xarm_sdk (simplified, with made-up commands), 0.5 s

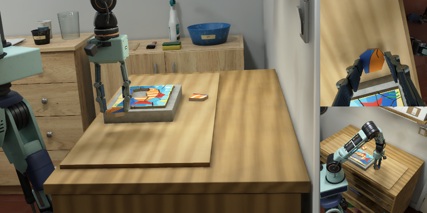R 443 116 98, 0 1 -100, -89 -46 0, 52. Base. Camera 1410 -860 491, -61 74 -29, 78 62 -7
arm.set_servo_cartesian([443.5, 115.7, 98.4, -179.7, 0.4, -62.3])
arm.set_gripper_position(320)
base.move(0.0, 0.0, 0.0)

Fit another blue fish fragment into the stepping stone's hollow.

arm.set_servo_cartesian([405.1, 194.1, 110.7, -180.3, 0.2, -113.9])
arm.set_gripper_position(260)
base.move(-0.1, 0.2, 0.0)
